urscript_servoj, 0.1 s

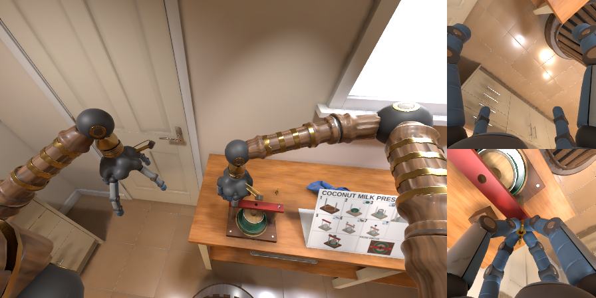R joints 24 93 -108 123 83 -73 3, 488 8 1084, 0 0 -100, -10 99 0, 13, tips 0 -16 179, 14 0 180, 0 17 179, -18 -1 179. L joints -97 -66 102 138 82 -115 140, 444 386 1194, 0 0 -100, 0 -100 0, 195, tips 0 110 179, 110 0 179, 0 -110 179, -110 0 179. Torso joints 503. Base. Camera 118 12 1750, 70 8 -71, 11 -99 0
servoj([0.4256, 1.6282, -1.8858, 2.1426, 1.4410, -1.2722, 0.0538]) # right
rq_move(239) # right
set_thumb([0.000, -0.016, 0.179]) # right
set_index([0.014, 0.000, 0.180]) # right
set_middle([0.000, 0.017, 0.179]) # right
set_ring([-0.018, -0.001, 0.179]) # right
servoj([-1.6849, -1.1533, 1.7806, 2.4087, 1.4256, -2.0127, 2.4453]) # left
rq_move(0) # left
set_thumb([0.000, 0.110, 0.179]) # left
set_index([0.110, 0.000, 0.179]) # left
set_middle([0.000, -0.110, 0.179]) # left
set_ring([-0.110, 0.000, 0.179]) # left
set_torso([0.503])
set_base([0.000, 0.000, 0.0000])

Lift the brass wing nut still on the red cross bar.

servoj([0.4327, 1.6325, -1.8807, 2.1450, 1.4472, -1.2743, 0.0479]) # right
rq_move(254) # right
set_thumb([0.001, -0.007, 0.174]) # right
set_index([0.002, -0.002, 0.173]) # right
set_middle([-0.002, 0.007, 0.174]) # right
set_ring([-0.007, 0.000, 0.173]) # right
servoj([-1.6830, -1.1485, 1.7702, 2.4108, 1.4083, -2.0046, 2.4292]) # left
set_thumb([0.000, 0.107, 0.179]) # left
set_index([0.107, 0.000, 0.179]) # left
set_middle([0.000, -0.107, 0.179]) # left
set_ring([-0.107, 0.000, 0.179]) # left
set_base([0.000, 0.000, 0.0001])
